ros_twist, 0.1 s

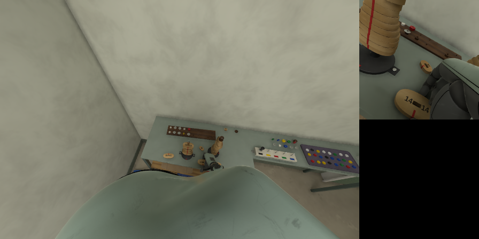R 193 -393 7, 13 13 -98, 70 -71 0, 31, tips 21 21 137, 21 89 138, 8 53 86, -13 49 76. Base. Head -40 54. Camera 86 -45 1021, 46 -38 -80, -64 -77 0

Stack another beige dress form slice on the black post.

twist: {linear: {x: 0.000, y: 0.000, z: 0.000}, angular: {x: 0.00, y: 0.00, z: 0.00}}
gripper: {position: 0.033}
thumb: {thumb_x: -0.007, thumb_y: -0.064, thumb_z: -0.018}
index: {index_x: -0.013, index_y: 0.057, index_z: -0.006}
middle: {middle_x: 0.000, middle_y: 0.000, middle_z: 0.061}
ring: {ring_x: 0.000, ring_y: 0.002, ring_z: 0.061}
cmd_vel: {linear: {x: 0.000, y: 0.000}, angular: {z: 0.00}}
head: {pan: 0.00, tilt: 0.00}
